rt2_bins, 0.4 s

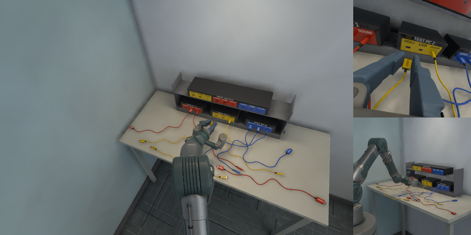R 790 190 68, 92 -16 -36, -18 -98 -2, 18. Base. Camera 151 27 945, 54 34 -77, 38 -91 -13

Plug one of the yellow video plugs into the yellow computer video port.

0 137 126 129 129 128 146 254 128 128 128
